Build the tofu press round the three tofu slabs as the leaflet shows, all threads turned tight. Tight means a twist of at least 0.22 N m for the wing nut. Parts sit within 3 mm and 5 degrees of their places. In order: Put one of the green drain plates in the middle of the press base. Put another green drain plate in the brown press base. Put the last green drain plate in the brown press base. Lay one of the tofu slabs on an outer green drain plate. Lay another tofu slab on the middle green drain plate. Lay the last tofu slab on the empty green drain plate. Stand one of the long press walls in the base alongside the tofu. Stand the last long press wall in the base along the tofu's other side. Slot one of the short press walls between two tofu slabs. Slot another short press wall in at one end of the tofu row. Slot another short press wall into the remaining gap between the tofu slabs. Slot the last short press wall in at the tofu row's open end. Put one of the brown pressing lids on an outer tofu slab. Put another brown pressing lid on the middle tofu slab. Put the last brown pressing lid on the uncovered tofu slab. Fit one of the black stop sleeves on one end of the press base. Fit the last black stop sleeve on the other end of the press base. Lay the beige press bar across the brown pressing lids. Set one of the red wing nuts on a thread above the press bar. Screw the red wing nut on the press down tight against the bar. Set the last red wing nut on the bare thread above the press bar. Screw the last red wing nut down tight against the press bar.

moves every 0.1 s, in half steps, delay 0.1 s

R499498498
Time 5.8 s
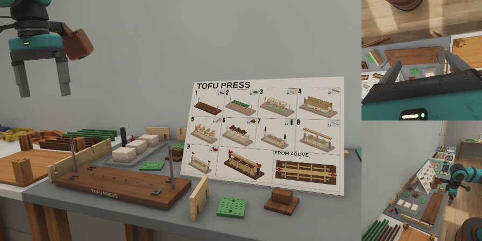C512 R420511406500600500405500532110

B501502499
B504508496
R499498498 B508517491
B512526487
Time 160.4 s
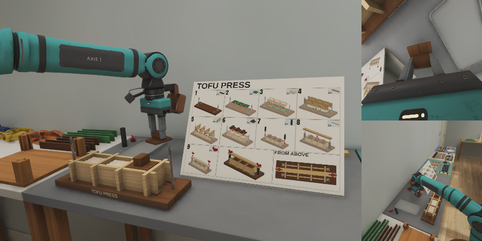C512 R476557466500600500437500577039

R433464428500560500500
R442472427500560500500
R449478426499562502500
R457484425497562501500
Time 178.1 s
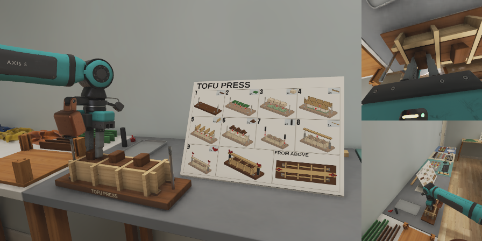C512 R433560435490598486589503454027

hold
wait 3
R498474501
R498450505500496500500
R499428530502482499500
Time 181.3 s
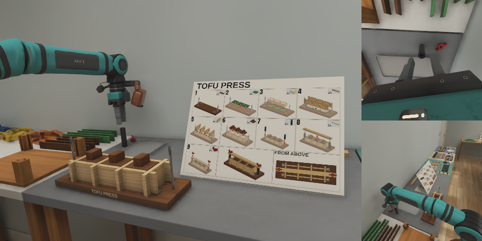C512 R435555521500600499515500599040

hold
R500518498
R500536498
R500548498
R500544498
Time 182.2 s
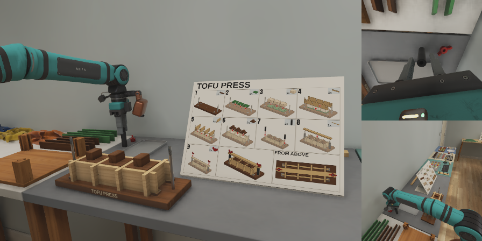C512 R435566521500600500515500599040

hold
hold
R500498498500500500473
hold
hold
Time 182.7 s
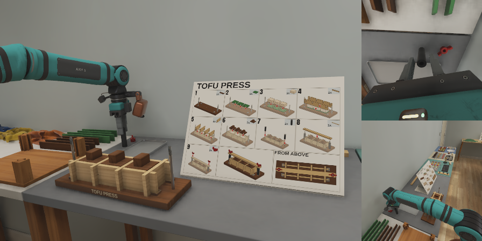C512 R435566521500600500515500599027

hold
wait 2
R494478485500494500490
R490458471500486500500
R482440444500476500500
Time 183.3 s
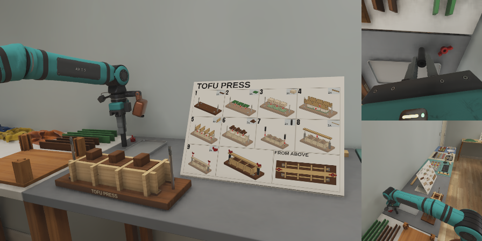C512 R435564520500600500513500599021

R479438424500466500500
R475442408500458500500
R472444403500456500500
R473448401500454500500
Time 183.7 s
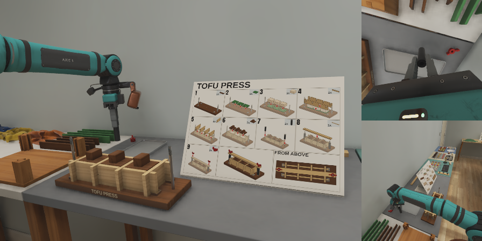C512 R431554507500600500492500600021

R471450400500454500500
R472452399500454500500
R471452399500454500500
R471452399500454500500
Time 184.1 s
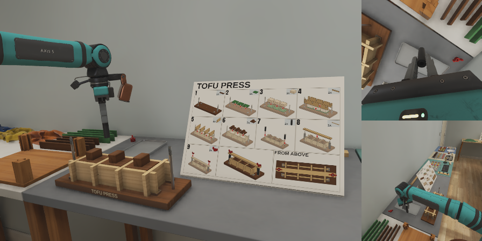C512 R426545488500600501461499592021

R471452401498454499500
R471452402498456499500
R471454401500456500500
R473454400500454500500
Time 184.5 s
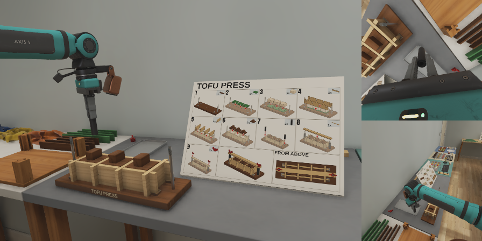C512 R421538473500600500440500580021

R472456401500454500500
R473460406499456501500
R474466413499460501500
R478478425498466501500
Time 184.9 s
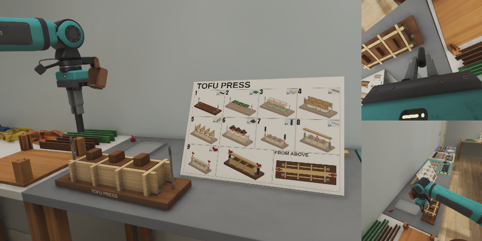C512 R416530456500600501420500560021

R482488439500472500500
R489500460500482500500
R493508476499490498500
R497510490
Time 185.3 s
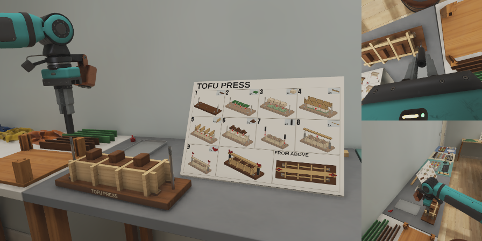C512 R414529446500600500411500546021

hold
hold
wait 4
R497502499
R497506499503500501500
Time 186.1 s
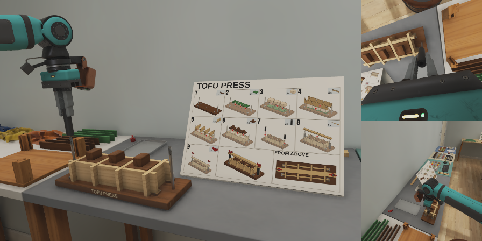C512 R414530445500600500411500546021

R497512499
R499514498
R499516498
R499516498
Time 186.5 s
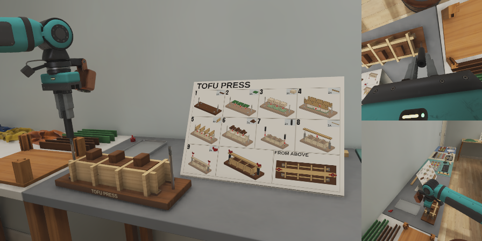C512 R413532445500600501411499546021

R499512498
hold
hold
hold
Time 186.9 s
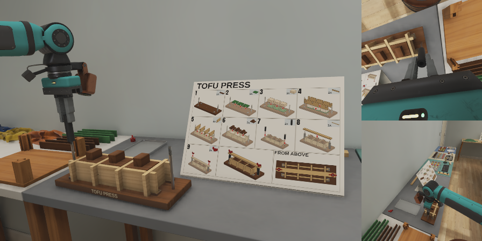C512 R414535445500600501411499546021

R497516499
R497538499
R499558498
R499568498
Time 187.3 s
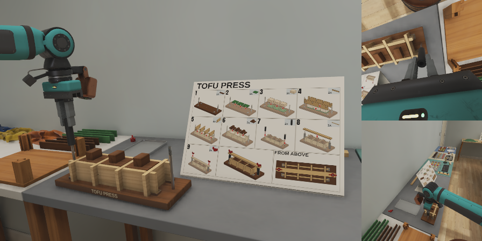C512 R413539445500600501411499546021

R499572498
R498572496
R498564496
R499554498
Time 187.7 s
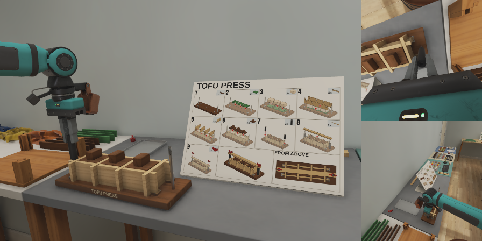C512 R414552445500600501411499546021

R497540499
R497528499
R499516498
R499508498
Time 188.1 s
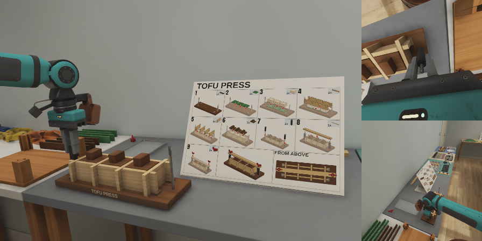C512 R413560445500600501411499546021

hold
hold
hold
R499498498500500500519
hold
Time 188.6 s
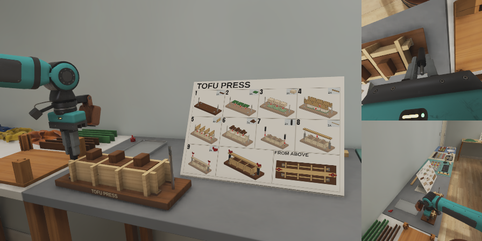C512 R413560445500600501411500546021

hold
hold
hold
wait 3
R497476499
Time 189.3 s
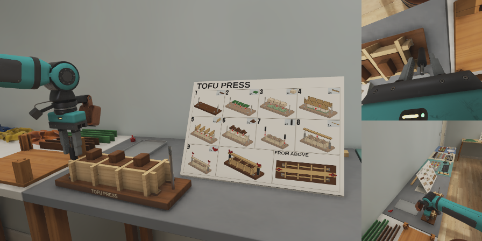C512 R413560445500600501411499546040

R497452499
R499422498500496500500
R503406496500488500500
R505408493500472500500
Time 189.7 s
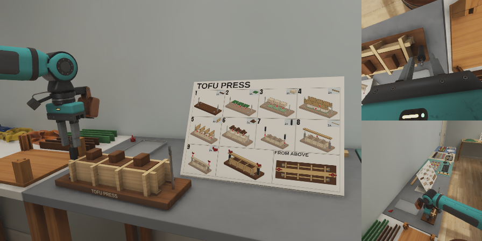C512 R413551445500600501411499545040

R506422490500458500500
R508438488500448500500
R510450486500444500500
R511456487500444500500
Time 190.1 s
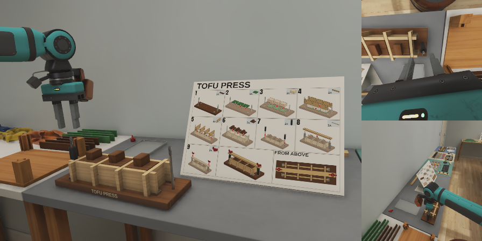C512 R415538444500600501402500521040

R510458486500444500500
R507462489500450500500
R506466490500456500500
R505474492500468500500
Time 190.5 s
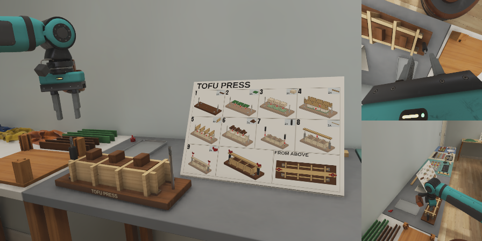C512 R417531442499600501401499488040

R503482492500478500500
hold
hold
hold
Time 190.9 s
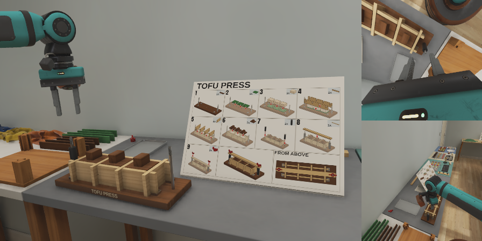C512 R417529441499600501403499475040

hold
B500499500
B500496501
B500492502
B501488502
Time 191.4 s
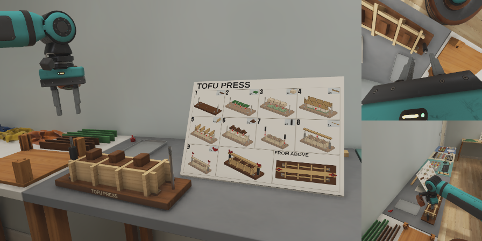C512 R418529440499600501403499475040

B501484503
B501479504
B501475505
B501471506
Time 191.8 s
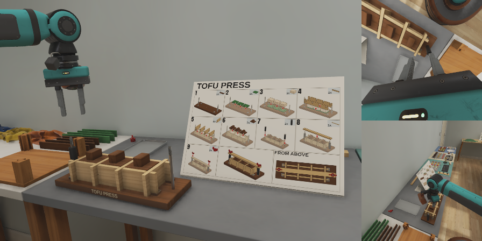C512 R423529437499600501403500474040

B502467507
B502463508
B502460508
B502456509
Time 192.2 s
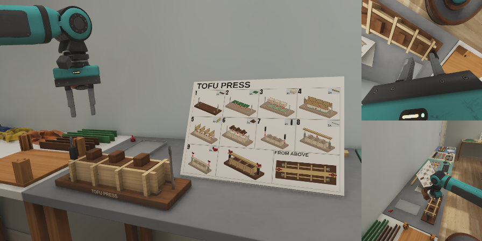C512 R433529430499600501404499472040

B502453509
R501498498 B502449510
B503446511
B503443512
